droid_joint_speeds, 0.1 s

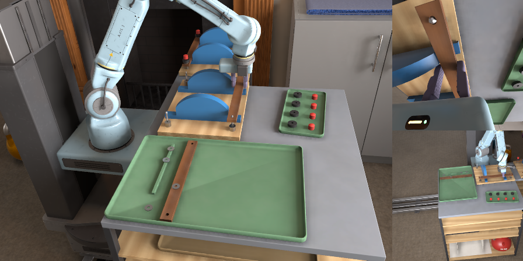R joints -29 24 -25 103 2 67 66, 528 112 67, -1 13 -99, 100 1 -1, 27. Torso joints 239. Base. Camera 638 -971 654, -21 79 -58, 98 21 -6

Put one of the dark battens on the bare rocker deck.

[0.03, 0.09, 0.03, 0.09, 0.13, -0.19, -0.01, 1.00, 0.000, 0.000, 0.000, 0.00]
